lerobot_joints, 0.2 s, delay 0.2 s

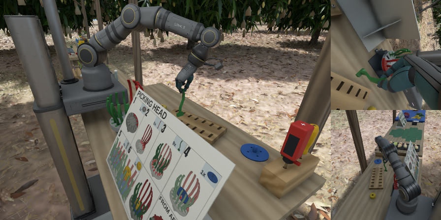R joints 41 50 -18 59 4 103 117, 329 -346 218, 21 36 -91, -98 5 -21, 0, tips 12 33 104, 13 48 105, 5 37 55. Torso joints 591. Base. Camera -66 -902 479, 43 77 -46, 87 -49 0
{"j1.pos": 41.4, "j2.pos": 50.1, "j3.pos": -17.7, "j4.pos": 58.9, "j5.pos": 3.6, "j6.pos": 102.7, "j7.pos": 117.1, "grip.pos": 0, "thumb_x.pos": 12.3, "thumb_y.pos": 32.7, "thumb_z.pos": 104.5, "index_x.pos": 13.3, "index_y.pos": 48.3, "index_z.pos": 105.5, "middle_x.pos": 5.2, "middle_y.pos": 36.7, "middle_z.pos": 55.2, "t1.pos": 591.1, "forward.pos": 0.0, "left.pos": 0.0, "turn_left.pos": 0.0}

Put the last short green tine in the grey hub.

{"j1.pos": 50.0, "j2.pos": 37.5, "j3.pos": -23.9, "j4.pos": 71.8, "j5.pos": 13.4, "j6.pos": 105.9, "j7.pos": 134.0, "grip.pos": 0, "thumb_x.pos": 13.2, "thumb_y.pos": 41.9, "thumb_z.pos": 101.1, "index_x.pos": 14.3, "index_y.pos": 39.4, "index_z.pos": 102.5, "middle_x.pos": 5.2, "middle_y.pos": 37.7, "middle_z.pos": 53.7, "t1.pos": 591.3, "forward.pos": 0.1, "left.pos": 0.0, "turn_left.pos": 0.0}
